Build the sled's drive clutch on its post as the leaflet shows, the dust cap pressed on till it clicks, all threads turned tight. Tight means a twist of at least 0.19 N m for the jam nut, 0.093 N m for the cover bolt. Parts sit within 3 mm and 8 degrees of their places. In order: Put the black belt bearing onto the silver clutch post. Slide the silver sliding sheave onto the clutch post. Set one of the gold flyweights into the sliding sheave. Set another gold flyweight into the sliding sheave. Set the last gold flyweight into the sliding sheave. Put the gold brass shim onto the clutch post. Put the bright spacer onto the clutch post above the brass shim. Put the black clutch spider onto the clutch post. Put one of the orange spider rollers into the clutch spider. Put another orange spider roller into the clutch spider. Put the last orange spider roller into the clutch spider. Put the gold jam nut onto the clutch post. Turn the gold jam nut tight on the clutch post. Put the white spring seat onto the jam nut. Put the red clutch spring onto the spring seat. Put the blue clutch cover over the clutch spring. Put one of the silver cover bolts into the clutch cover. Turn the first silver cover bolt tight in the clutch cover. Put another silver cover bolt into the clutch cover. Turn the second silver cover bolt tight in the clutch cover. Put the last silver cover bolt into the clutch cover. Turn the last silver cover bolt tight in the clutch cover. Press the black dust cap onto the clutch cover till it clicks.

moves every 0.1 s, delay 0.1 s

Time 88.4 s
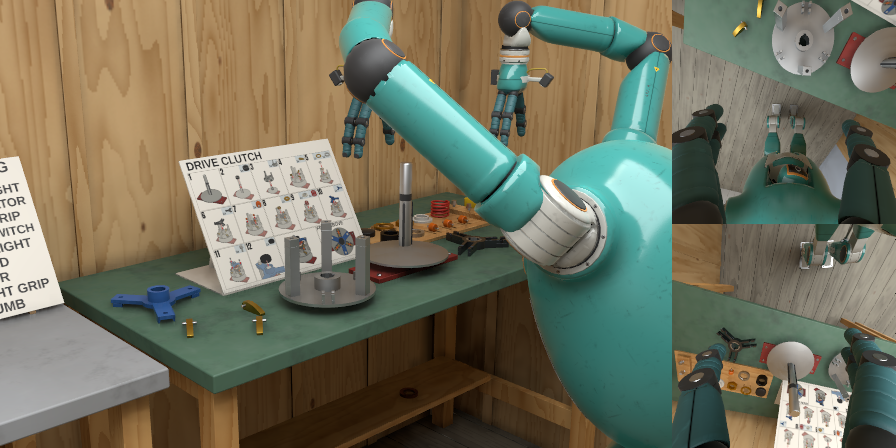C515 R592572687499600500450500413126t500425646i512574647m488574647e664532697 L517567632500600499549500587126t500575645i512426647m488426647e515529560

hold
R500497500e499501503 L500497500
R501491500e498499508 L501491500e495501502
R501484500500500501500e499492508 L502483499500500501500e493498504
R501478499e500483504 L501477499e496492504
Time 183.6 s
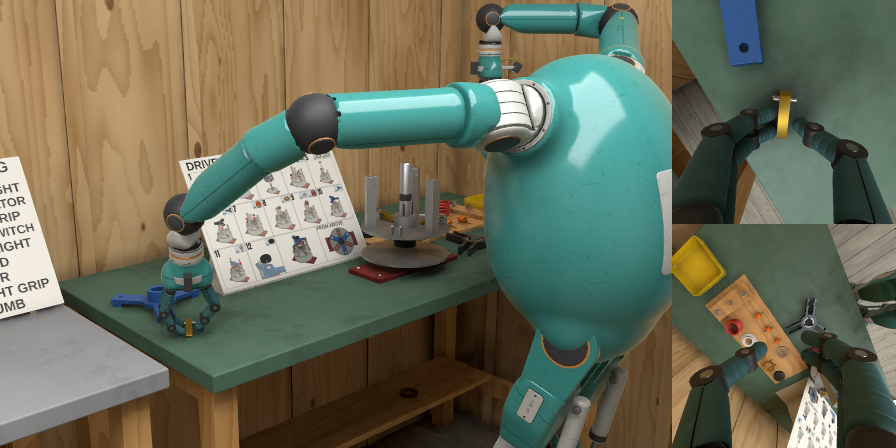C515 R595574776500600500520500402037t500473645i512526647m488527647e669519765 L433648613495597525598500520009t500513644i512486645m488486645e493549574

Lt500484492i500513495m500513495
Li500514495m500514495
Lt500484492
Li500514494m500514494
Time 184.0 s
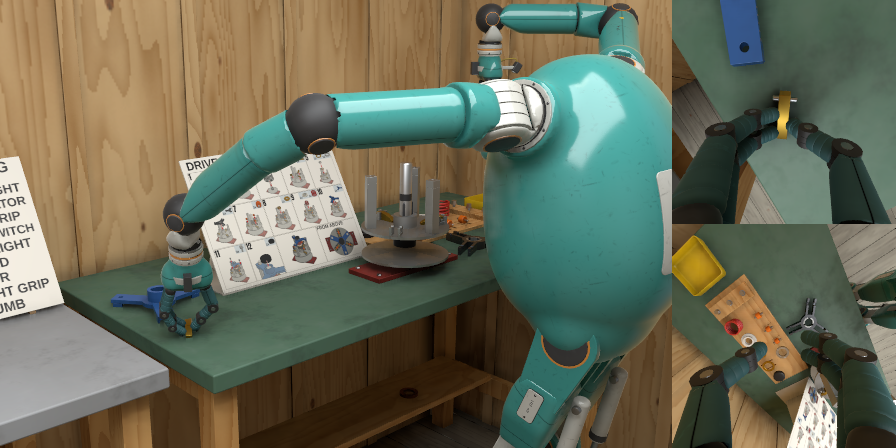C515 R595574776500600500520500402037t500473645i512526647m488527647e669519765 L433648613495597525598500520006t500511643i512487646m488487645e493549574

Lt500483492i500515494
Lm500515494
Lt500482491i500515493
L500499500m500516493
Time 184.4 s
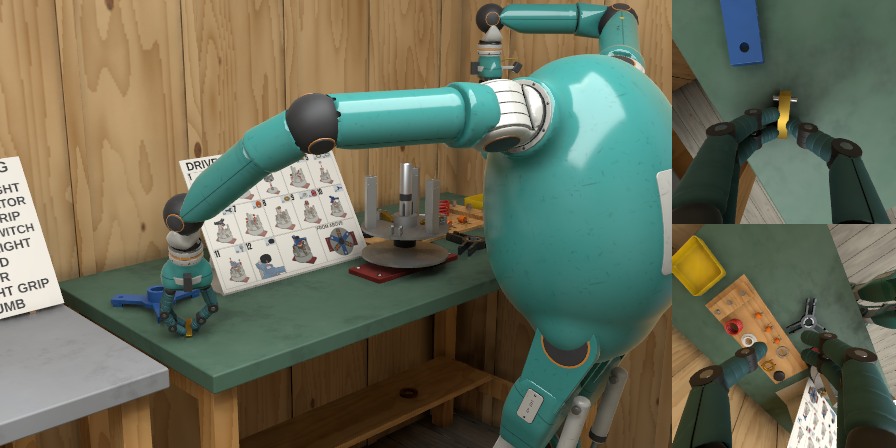C515 R595574776500600500520500402037t500473645i512526647m488527647e669519765 L433648613495597525598500520006t500511644i512488645m488487645e493549574

L500492500t500481490i500516493
L502484502
L511481510500498500500
L522481518499495499500
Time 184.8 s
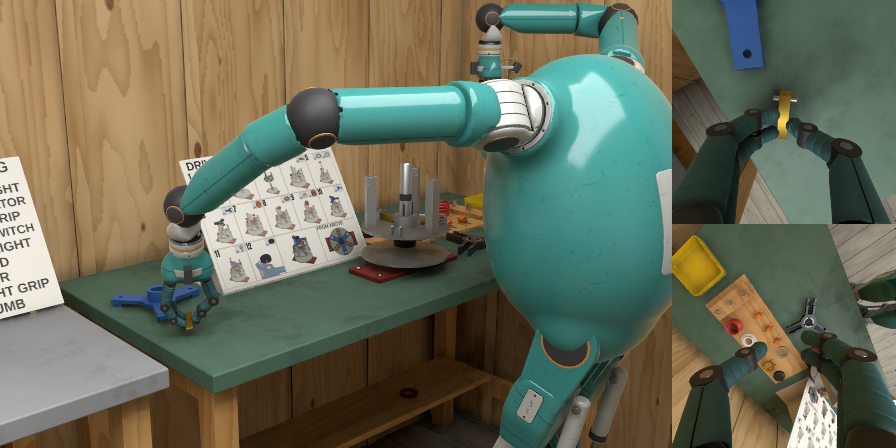C515 R595574776500600500520500402037t500473645i512526647m488527647e669519765 L435643614494597525598500521006t500511644i512488645m488487645e494545572

L532480526498490499500
L538480532497483499500
L538483532496478498500
L535486529496475497500
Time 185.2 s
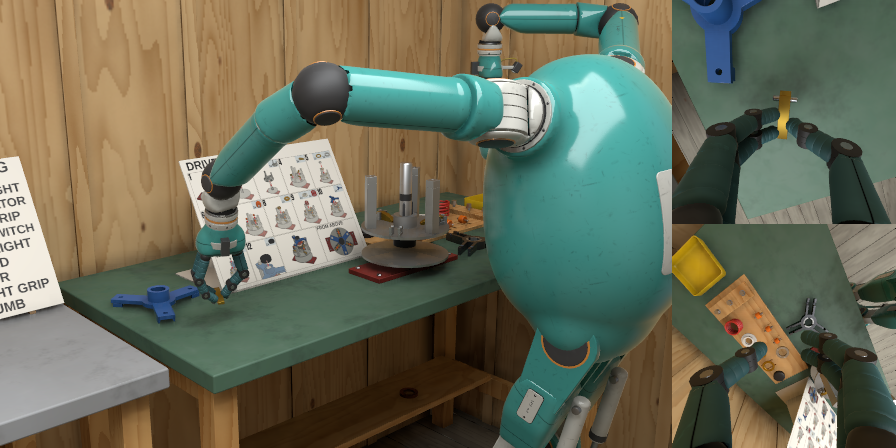C515 R595574776500600500520500402037t500473645i512526647m488527647e669519765 L450635627491598519590501543006t500511644i512488645m488487645e496536570

L534487528495473497500e497486513
L537486531495470496500
L539485534495467495500
L542485536494464494500
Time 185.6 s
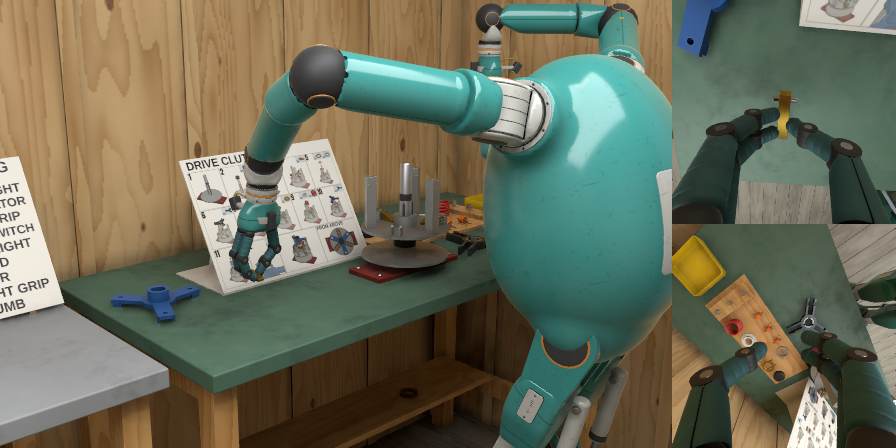C515 R595574776500600500520500402037t500473645i512526647m488527647e669519765 L466628640490599507563501577006t500511644i512488645m488487645e494531577

L543485538495463493500
L544485538496462493500
L544485537497462492500e495491538
L544485537498463491500
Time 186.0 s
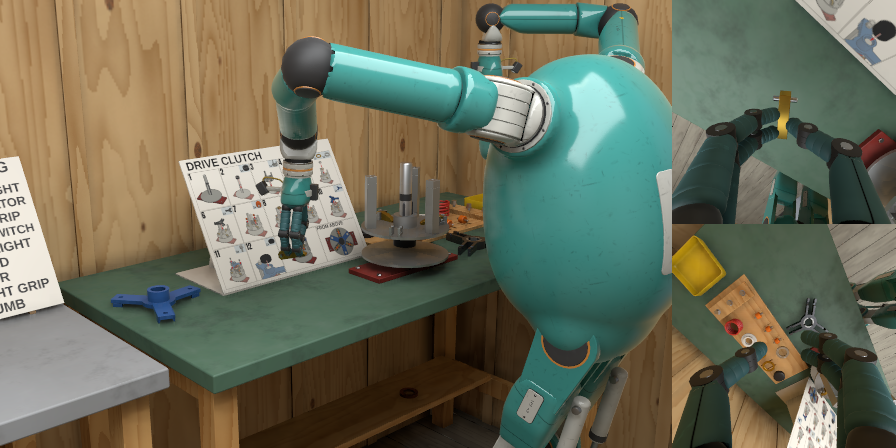C515 R595574776500600500520500402037t500473645i512526647m488527647e669519765 L486622657499600497512503599006t500511644i512488645m488487645e491528593

L544486537499463492500
L544488536500463492500
L544487536502463492500
L544487536503463492500e503492524
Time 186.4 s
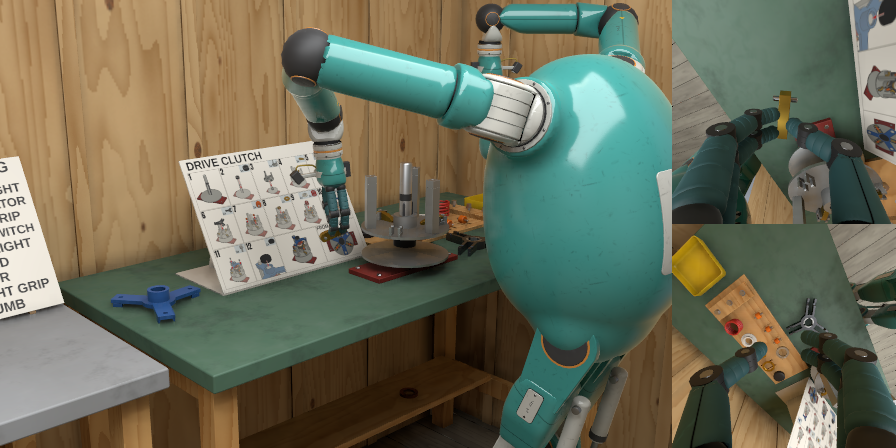C515 R595574776500600500520500402037t500473645i512526647m488527647e669519765 L505616673512599500458505591006t500511644i512488645m488487645e490526606

L544488536503463492500e504490525
L544489535504463493500e505490524
L542491533504465494500e506490523
L536493528505471495500e507490522
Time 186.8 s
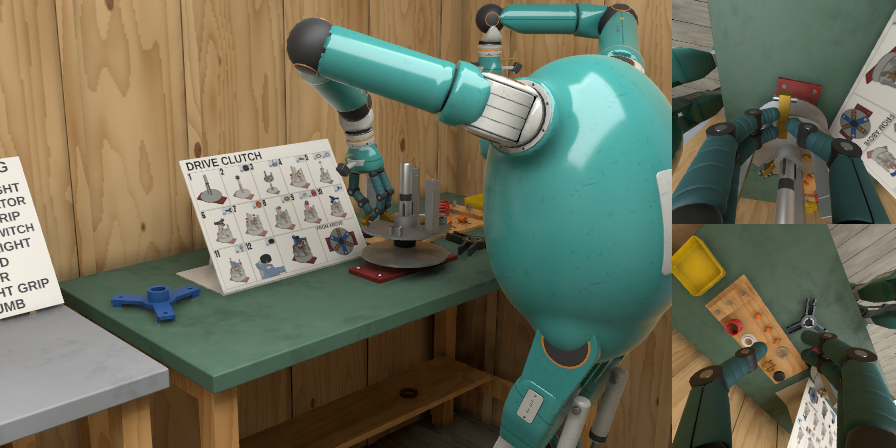C515 R595574776500600500520500402037t500473645i512526647m488527647e669519765 L524611689518597514417507556006t500511644i512488645m488487645e493521617

L529497522504476496500e507491520
L519502515503483497500e505495515
L510502510502490498500
L504503504501495499500
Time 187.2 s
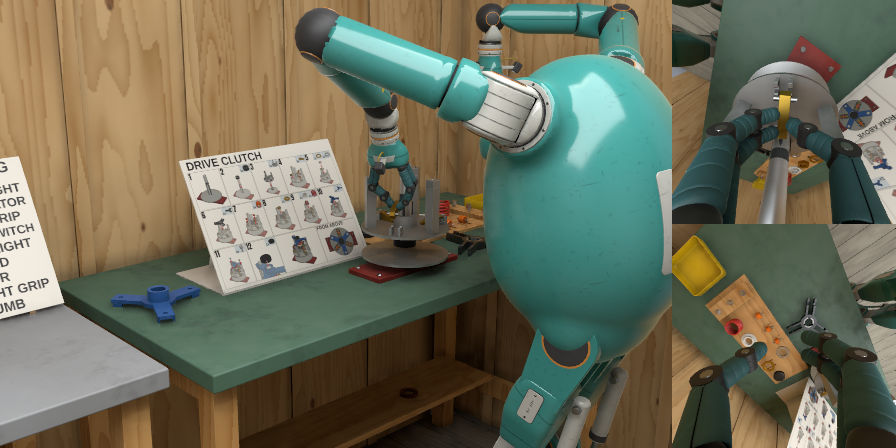C515 R595574776500600500520500402037t500473645i512526647m488527647e669519765 L534611697517596523406509533006t500511644i512488645m488487645e495518625

hold
hold
Lt500482491
L501503499500501500500
L502506499
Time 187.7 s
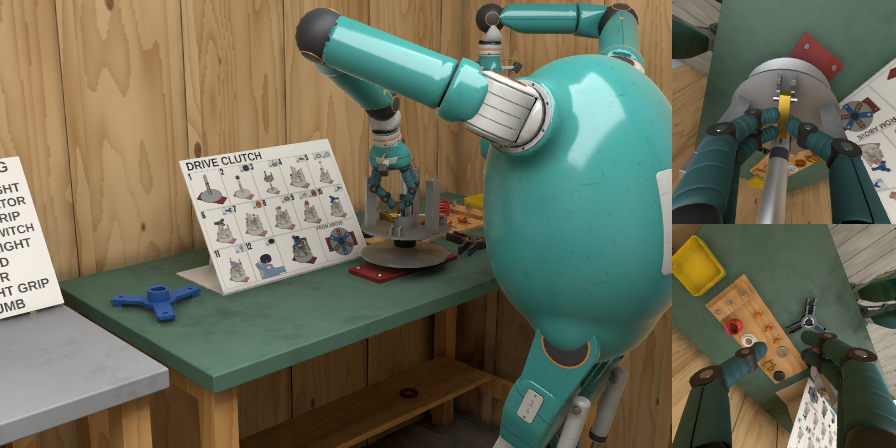C515 R595574776500600500520500402037t500473645i512526647m488527647e669519765 L534612697517596524405509531006t500511644i512488645m488487645e495519625

L501507499501501501500
L500505500
L500503500500500500500
L500501500
